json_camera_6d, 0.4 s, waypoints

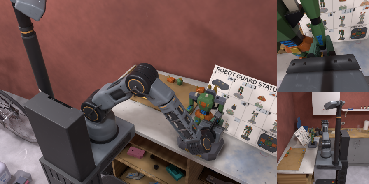R 341 132 1276, 57 -39 72, 82 35 -46, 20. Base. Camera 1121, -4 -77 -64
{"arm": {"position": [0.341, 0.132, 1.276], "rotation": [0.074, -0.853, -0.517, 0.819, 0.348, -0.457], "gripper": 0.020}, "base": [0.000, 0.000, 0.000]}

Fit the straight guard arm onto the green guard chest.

{"arm": {"position": [0.341, 0.139, 1.281], "rotation": [0.073, -0.853, -0.516, 0.819, 0.347, -0.458], "gripper": 0.008}, "base": [0.000, 0.000, 0.000]}
